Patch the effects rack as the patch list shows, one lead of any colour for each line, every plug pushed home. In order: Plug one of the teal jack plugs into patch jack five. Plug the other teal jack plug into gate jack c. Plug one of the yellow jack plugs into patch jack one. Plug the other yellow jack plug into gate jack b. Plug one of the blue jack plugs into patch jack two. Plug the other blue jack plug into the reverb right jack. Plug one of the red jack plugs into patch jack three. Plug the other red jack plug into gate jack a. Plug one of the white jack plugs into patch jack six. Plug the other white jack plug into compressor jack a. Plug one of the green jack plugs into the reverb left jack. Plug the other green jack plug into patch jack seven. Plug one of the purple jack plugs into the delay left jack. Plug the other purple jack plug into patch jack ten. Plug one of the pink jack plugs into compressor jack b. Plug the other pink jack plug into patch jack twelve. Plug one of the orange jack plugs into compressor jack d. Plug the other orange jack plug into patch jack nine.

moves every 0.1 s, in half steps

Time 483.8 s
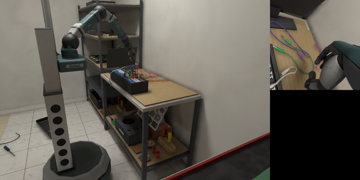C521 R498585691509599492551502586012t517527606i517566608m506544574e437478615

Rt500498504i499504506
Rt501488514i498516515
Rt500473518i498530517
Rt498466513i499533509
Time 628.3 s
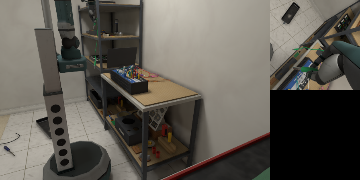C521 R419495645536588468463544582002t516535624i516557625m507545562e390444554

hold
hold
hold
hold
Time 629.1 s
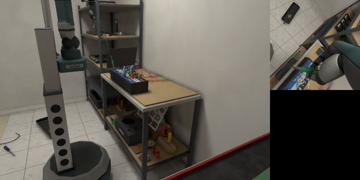C521 R419496645536588468463545582002t516535624i516557625m507545562e391444555

hold
hold
hold
hold
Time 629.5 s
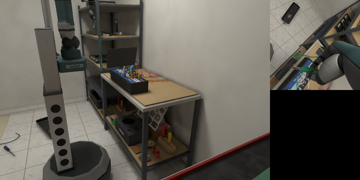C521 R419496645536588468463545582002t516535624i516557625m507545562e391444555

hold
hold
hold
hold
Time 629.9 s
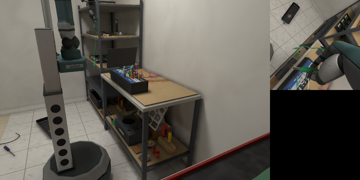C521 R419496645536588468463545582002t516535624i516557625m507545562e391444555

Rt502522492
hold
hold
hold
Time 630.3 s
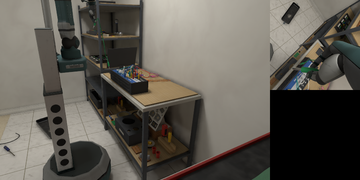C521 R419496645536588468463545582002t515535624i516557625m507545562e391444555

hold
hold
hold
hold
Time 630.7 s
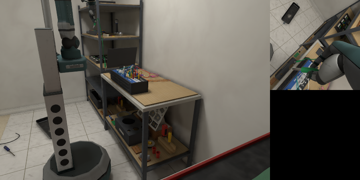C521 R419496645536588468463545582002t515535624i516557625m507545562e391444555

hold
hold
hold
hold
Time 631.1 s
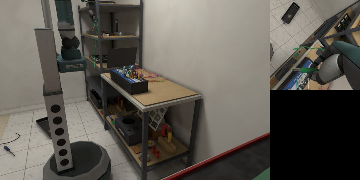C521 R419496645536588468463545582002t514535624i516557625m507545562e391444555

hold
hold
hold
hold
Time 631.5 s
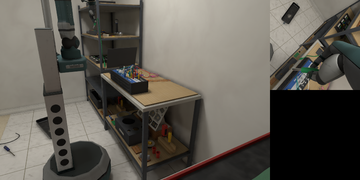C521 R419496645536588468463545582002t514535624i516557625m507545562e391444555

hold
hold
Rt505522491
hold
